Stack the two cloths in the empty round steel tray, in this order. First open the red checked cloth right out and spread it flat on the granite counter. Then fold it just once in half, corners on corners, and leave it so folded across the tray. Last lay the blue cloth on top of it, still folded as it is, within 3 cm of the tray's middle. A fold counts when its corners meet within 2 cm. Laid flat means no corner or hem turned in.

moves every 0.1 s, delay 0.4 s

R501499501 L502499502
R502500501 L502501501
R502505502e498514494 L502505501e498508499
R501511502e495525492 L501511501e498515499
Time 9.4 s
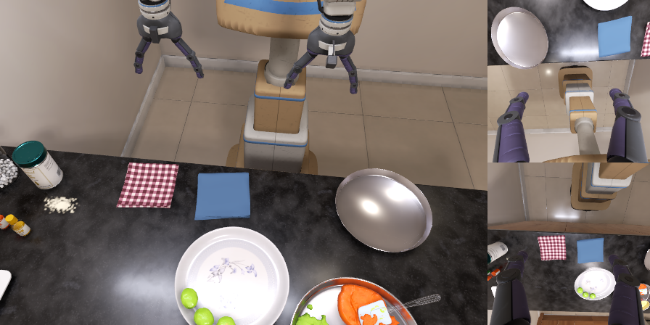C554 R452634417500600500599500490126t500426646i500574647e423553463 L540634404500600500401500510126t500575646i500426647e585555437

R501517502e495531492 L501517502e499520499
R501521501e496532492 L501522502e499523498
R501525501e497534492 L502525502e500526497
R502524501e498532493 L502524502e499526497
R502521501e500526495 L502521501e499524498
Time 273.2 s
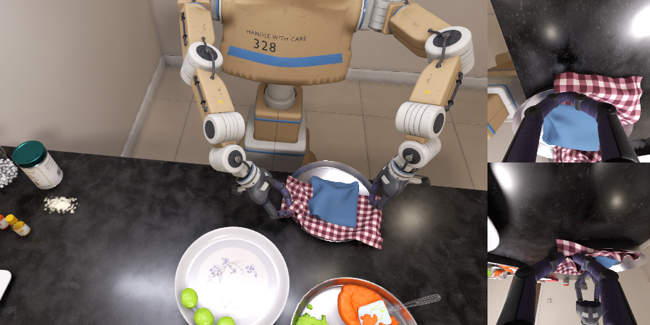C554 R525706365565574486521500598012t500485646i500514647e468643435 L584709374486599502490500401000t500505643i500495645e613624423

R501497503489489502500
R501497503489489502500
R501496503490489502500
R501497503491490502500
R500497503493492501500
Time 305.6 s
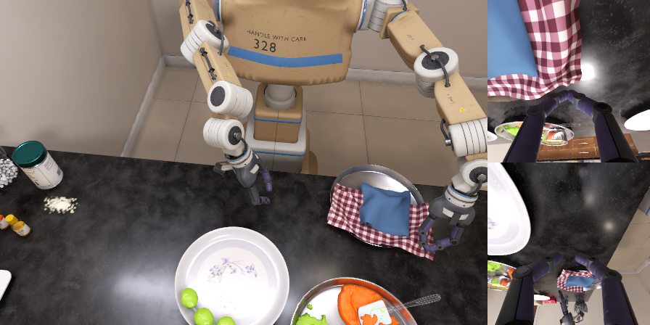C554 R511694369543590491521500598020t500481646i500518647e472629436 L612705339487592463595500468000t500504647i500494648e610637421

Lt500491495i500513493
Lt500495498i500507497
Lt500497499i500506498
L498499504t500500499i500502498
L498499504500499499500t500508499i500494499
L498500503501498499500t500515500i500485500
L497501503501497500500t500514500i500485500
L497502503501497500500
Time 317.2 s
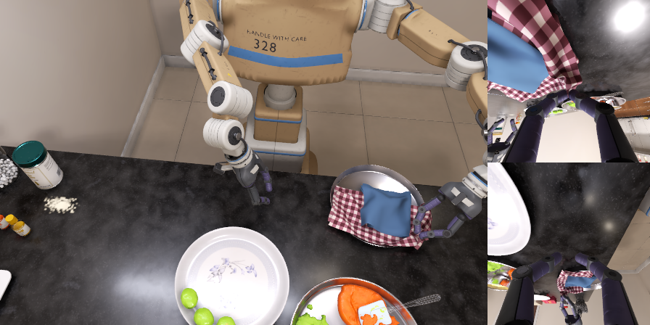C554 R511694369543590491521500598020t500481646i500518647e471630436 L606698346444575464555500416000t500507647i500492648e633637429

L492497510504488495500t500476486i500535478
L492499510504488496500t500473484i500538475
L492501510505488496500t500474485i500536476
L493503510506489496500t500480490i500528484
L493503509505490497500t500483491i500524487
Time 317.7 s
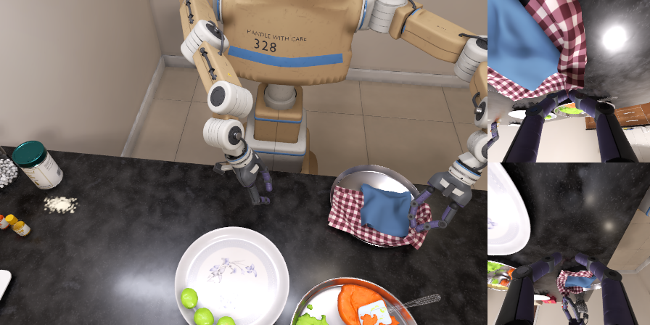C554 R511694369543590491521500598020t500481646i500518647e471630436 L603696350459581459570500429000t500507647i500493648e641636434

L494502508503492497500t500485492i500523488
L497500506502496498500
L498498503
hold
hold
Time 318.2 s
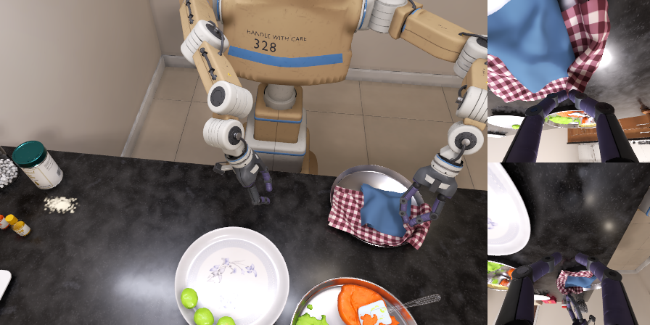C554 R511694369543590491521500598020t500481646i500518647e472630436 L600698354473587459584500445000t500507647i500493648e640635433

hold
hold
L499499500
hold
hold
L499498502
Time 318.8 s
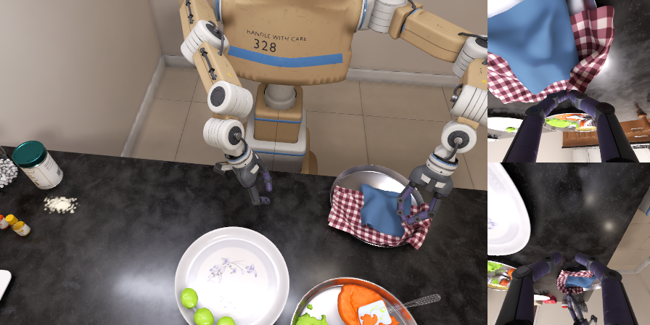C554 R511694369543590491521500598020t500481646i500518647e472630436 L600698355476588460586500448000t500507647i500493648e639635432

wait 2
L498501503
L497504504
L497508504501499499500
L497509505
L496510506501500499500
L495509506
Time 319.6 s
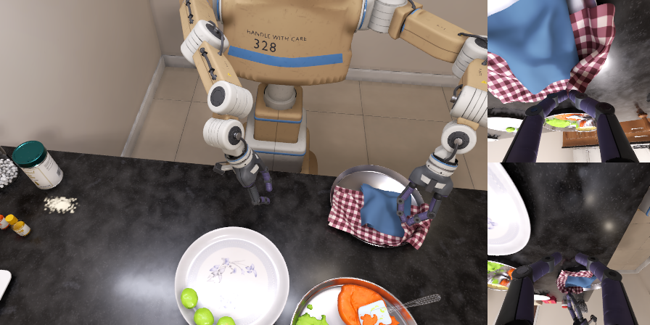C554 R511694369543590491521500598020t500481646i500518647e472630436 L599699355476588460586500448000t500507647i500493648e638635432

L495510505501500499500
L497509504
L498508503501500500500
L499506503
L499503502
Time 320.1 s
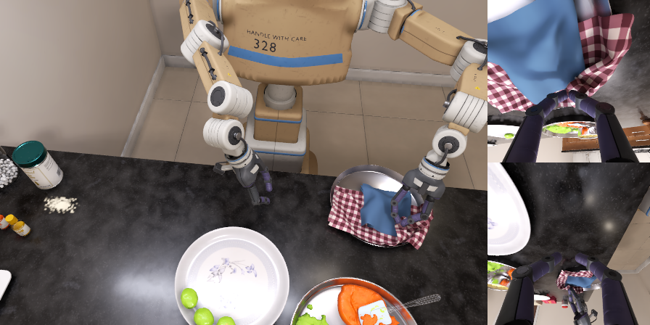C554 R511694369543590491521500598020t500481646i500518647e472630436 L598705357477589461586500449000t500507647i500493648e638638432

hold
hold
hold
L499499501
L500501501
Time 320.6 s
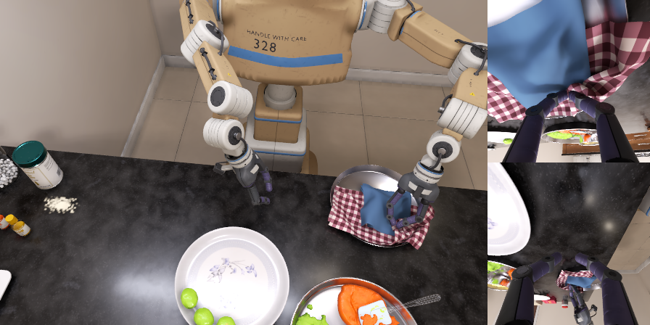C554 R511694369543590491521500598020t500481646i500518647e472630436 L597709357477590463586500449000t500507647i500493648e638640431

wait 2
L499499502t500483492i500524487
Lt500484493i500523489
hold
Lt500480490i500528484
L499500502t500478488i500532481
Lt500476486i500535478
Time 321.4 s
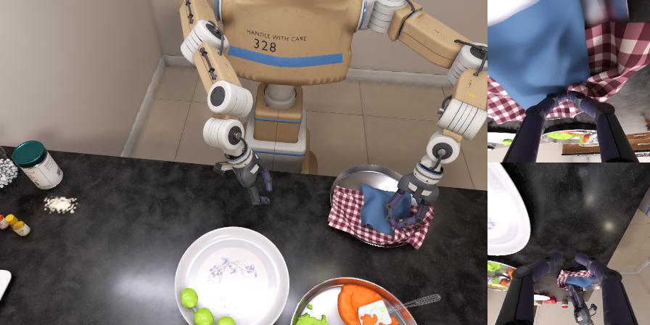C554 R511694369543590491521500598020t500481646i500518647e472630436 L597710357477590463586500449000t500507647i500493648e638641431

Lt500474484i500538475
Lt500471482i500541471
hold
hold
L497500503
L496500505
L495500507
L495500507
L494500507
L494499506
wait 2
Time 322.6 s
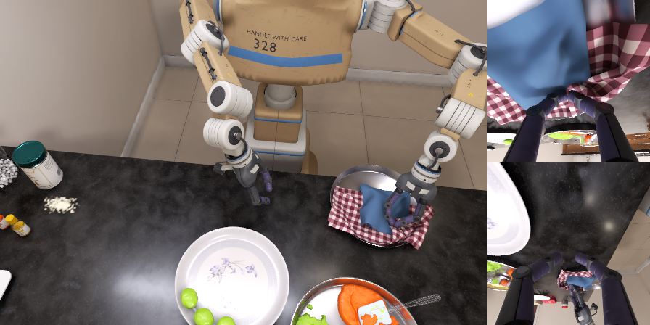C554 R511694369543590491521500598020t500481646i500518647e472630436 L596710358477590462586500449000t500507647i500493648e638641432

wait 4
L497500505500499500500
L496500508500498500500
L495499509500497500500
L495499508500497500500
L496500508500497500500
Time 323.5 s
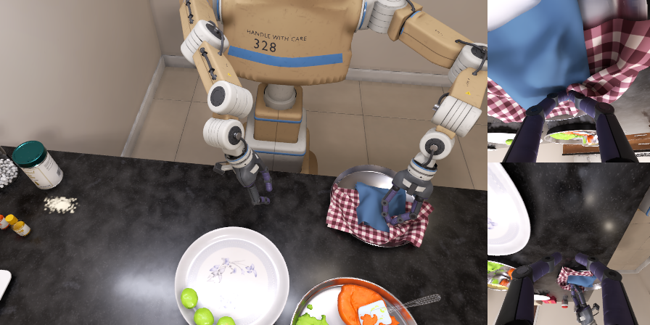C554 R511694369543590491521500598020t500481646i500518647e472630436 L595710360478590462586500449000t500507647i500493648e639641432

L496500508500497500500
L497499506
hold
hold
L497500504500499500500
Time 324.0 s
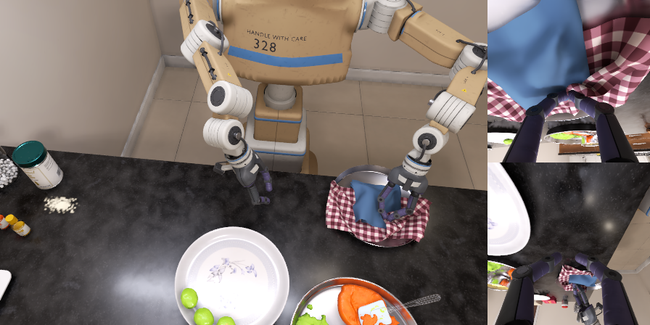C554 R511694369543590491521500598020t500481646i500518647e472630436 L593710363479590461588500453000t500507647i500493648e640642433

L495500505500498500500
L493499506501497500500
L493499505
L496500504500499500500
hold
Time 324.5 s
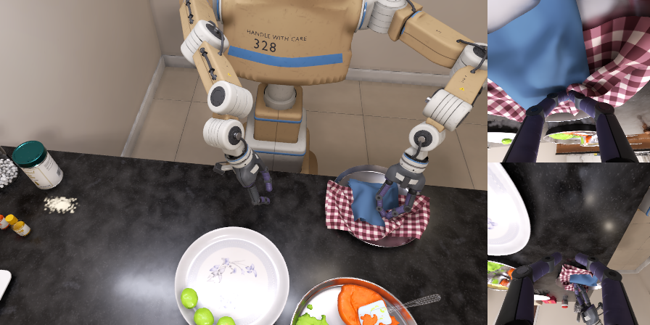C554 R511694369543590491521500598020t500481646i500518647e472630436 L592710365480590460590500456000t500507647i500493648e640642433

L499499502
hold
hold
L499495502
L499490502
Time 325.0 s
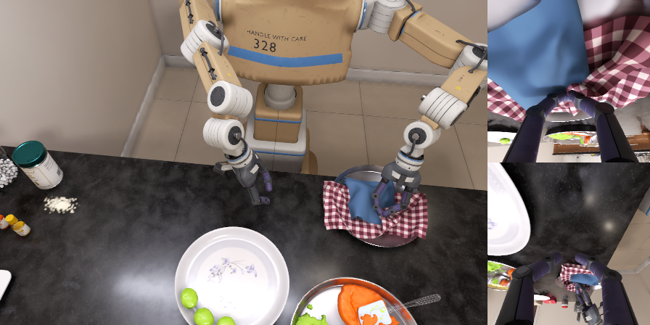C554 R511694369543590491521500598020t500481646i500518647e472630436 L590710366481590460591500458000t500507647i500493648e640642433

L499484500t500474484i500537475
L500481499500499499500t500480489i500530483
L504482497500497499500t500485493i500522489
L507483494501495500500
L509488491501494500500
L510491490501494499500
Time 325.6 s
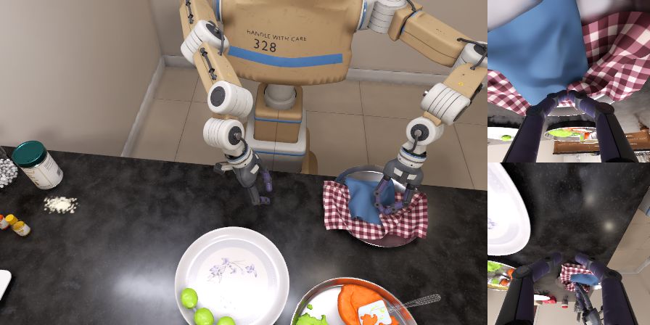C554 R511694369543590491521500598020t500481646i500518647e472630436 L591706366481590460591500458000t500507647i500493648e640640433

L512494489501494498500
L512497489501493499500
L512498489502493499500
L512498489502493499500
L512500488502493499500
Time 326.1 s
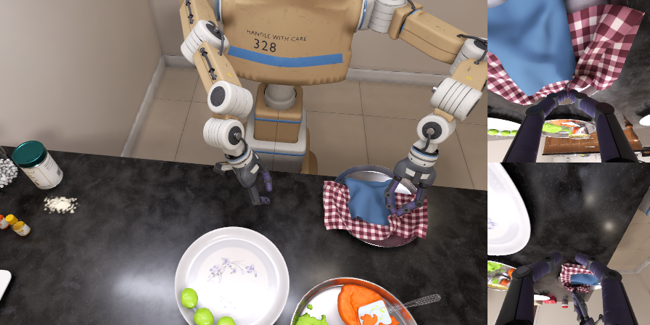C554 R511694369543590491521500598020t500481646i500518647e472630436 L596700361486591460594500467000t500507647i500493648e638636431

L511503489502492499500
L508504491502494499500t500483491i500524487
L506504494502496499500t500484492i500523488
L503502498501497499500
hold
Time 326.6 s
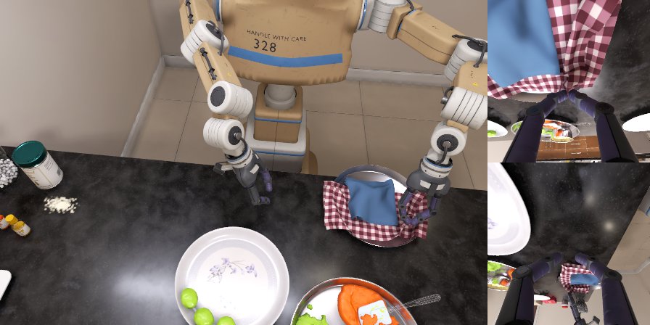C554 R511694369543590491521500598020t500481646i500518647e472630436 L603700354492593463598501479000t500507647i500493648e632635428

L499498502
hold
hold
L500496502
L502493501
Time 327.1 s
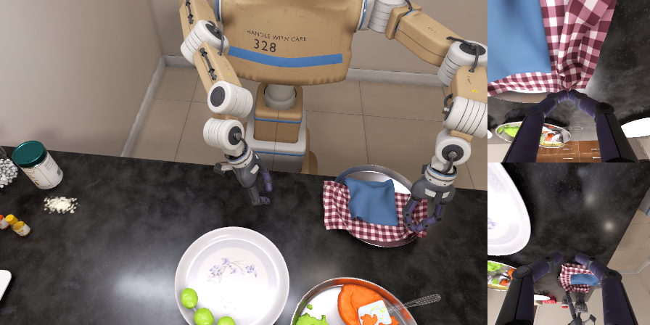C554 R511694369543590491521500598020t500481646i500518647e472630436 L606702351495594465599500485000t500507647i500493648e627634426

L505494499
L507497498
L507500498
L506502499
L503503501
L500504503
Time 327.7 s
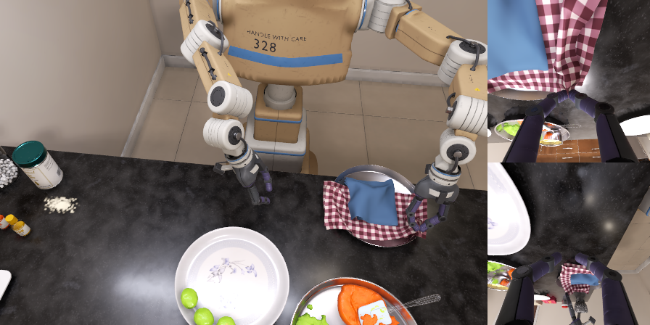C554 R511694369543590491521500598020t500481646i500518647e472630436 L607701350495594465599500485000t500507647i500493648e627634426

L497504504
L494503504
L494502504
L494501504
hold
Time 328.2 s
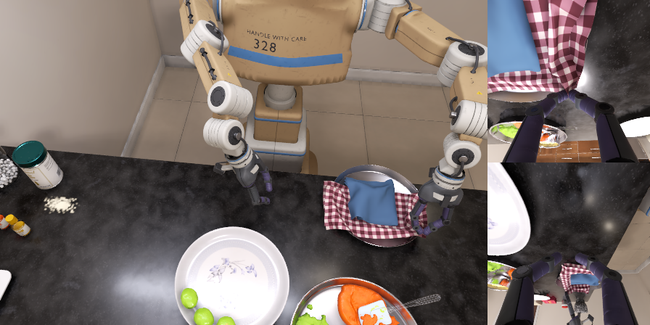C554 R511694369543590491521500598020t500481646i500518647e472630436 L610703349495594465599500485000t500507647i500493648e626634426

hold
hold
Lt500487493i500520490
Lt500497496i500508494
Lt500507499i500494498
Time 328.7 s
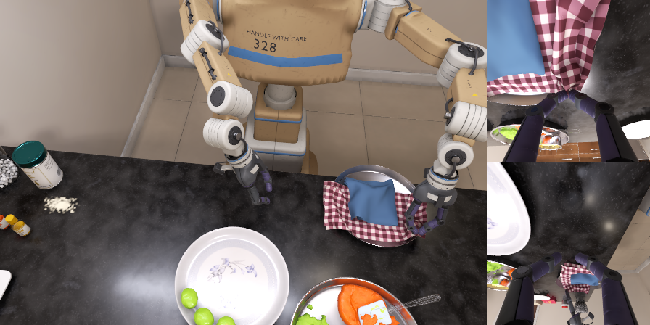C554 R511694369543590491521500598020t500481646i500518647e472630436 L608704350495594465599500485000t500507647i500493648e627636426

Lt500511499i500489499
Lt500511500i500488500
Lt500506500i500493500
Lt500501500i500497500
hold
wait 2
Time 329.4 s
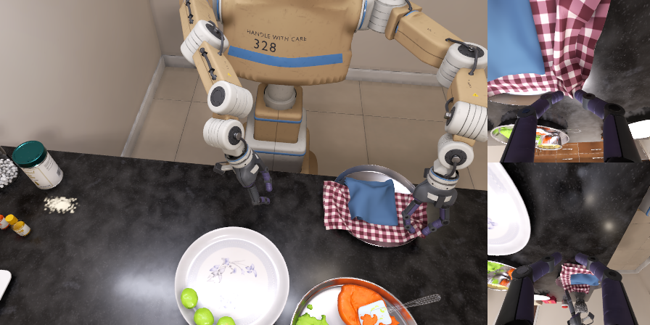C554 R511694369543590491521500598020t500481646i500518647e472630436 L607704350495594465599500485019t500519646i500483646e627636426

L499497502
L499496502
L499492503500501500500
L500488503
L502486502499504500500
L504484502499507500500e501489502
L507486502498510501500e505486504
L511490503497513501500e509492505
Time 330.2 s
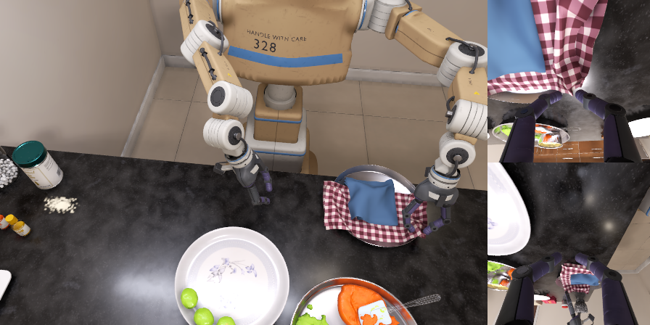C554 R511694369543590491521500598020t500481646i500518647e472630436 L608702350494593465599500484020t500519646i500482646e627635426

L511494503497513501500e509501504
L510496502498511501500
L506497502498507500500
L502497502499503500500
hold
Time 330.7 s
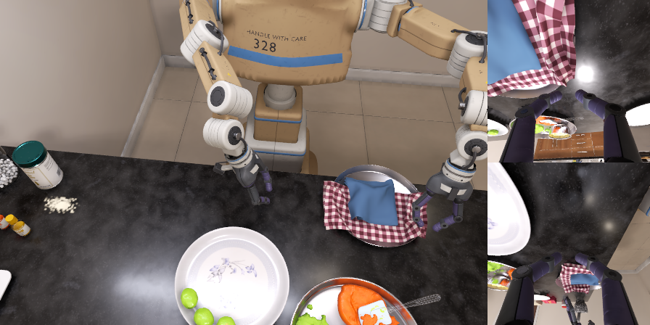C554 R511694369543590491521500598020t500481646i500518647e472629436 L611697350487592463595500468020t500519646i500482646e631630428

hold
hold
L506494506500502500500t500513500i500487500
L514489510500503500500t500520500i500480500
L522485513500505500500t500517500i500483500
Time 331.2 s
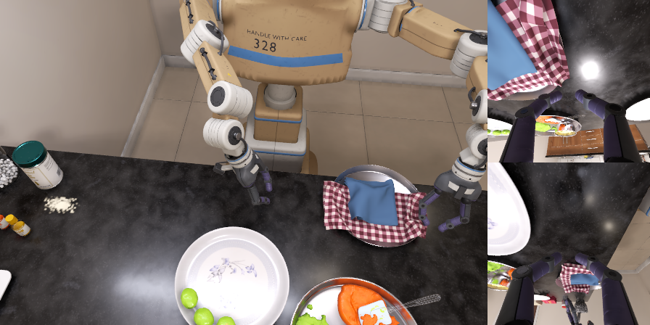C554 R511694369543590491521500598020t500481646i500518647e471630436 L614696350483591463591500460020t500519646i500482646e633630430

L527482514500506500500
L529481515500507500500
L528481516500507500500e506485508
L527481516500506500500e504483508
L527481515500506499500e500485505
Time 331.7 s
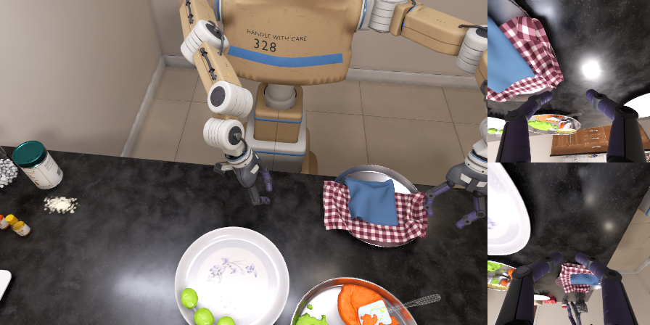C554 R511694369543590491521500598020t500481646i500518647e472629436 L621692353481591464589500454056t500537646i500464646e637628432

L524483513500505499500
L518487510500504500500
L509492507
hold
L498499503
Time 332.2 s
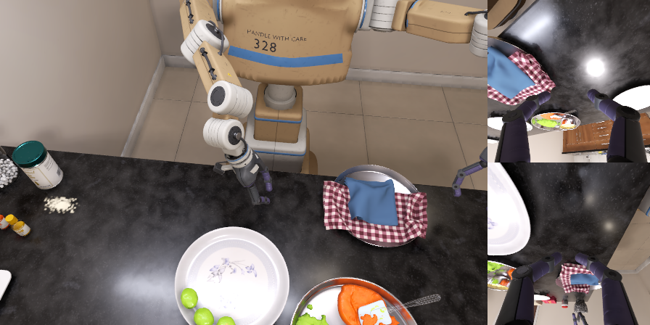C554 R511693369543590491521500598020t500481646i500518647e471630436 L636682360477591466583500444059t500538646i500462646e642621438

hold
hold
hold
L498500504
hold
hold
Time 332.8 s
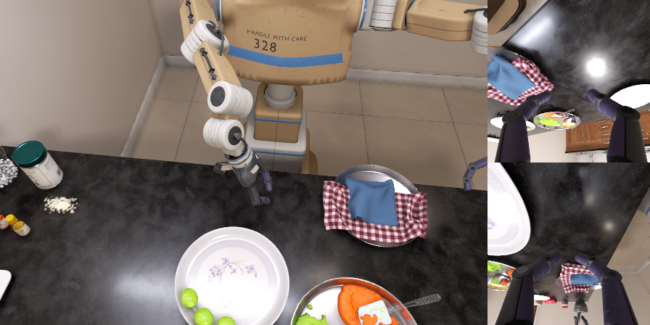C554 R511694369543590491521500598020t500481646i500518647e471630436 L640680362476591467581500442059t500538646i500462646e641619438

L498499503
hold
hold
hold
hold
hold
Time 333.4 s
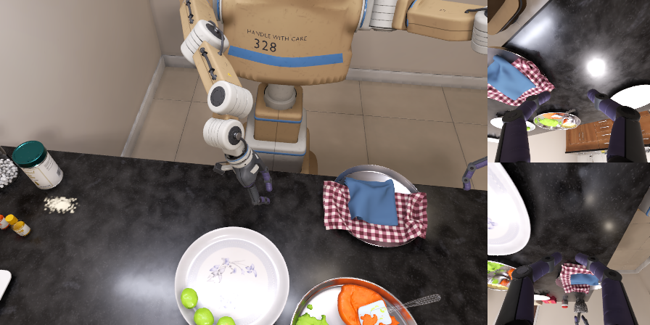C554 R511694369543590491521500598020t500481646i500518647e471630436 L640680362476591467581500442059t500538646i500462646e642619439

hold
hold
hold
hold
hold
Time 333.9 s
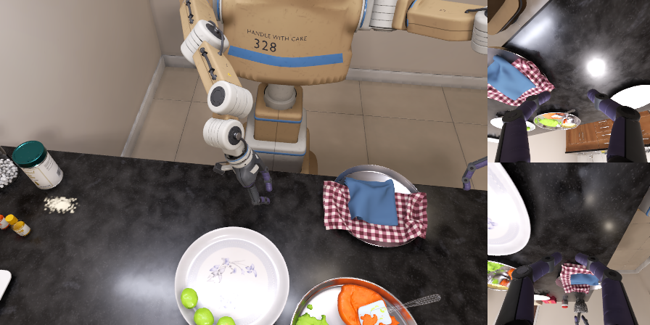C554 R511694369543590491521500598020t500481646i500518647e471630436 L640680362476591467581500442059t500538646i500462646e642619439

hold
hold
hold
hold
hold
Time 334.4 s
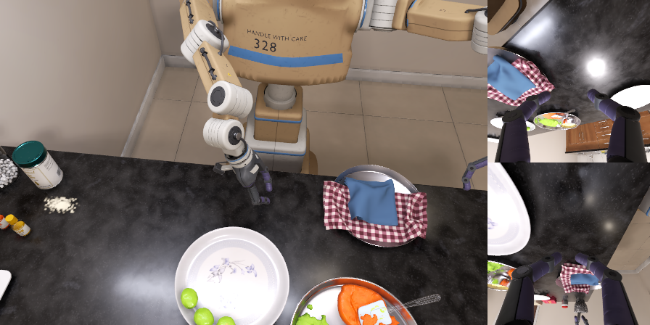C554 R511694369543590491521500598020t500481646i500518647e471630436 L640680362476591467581500442059t500538646i500462646e642619439

done
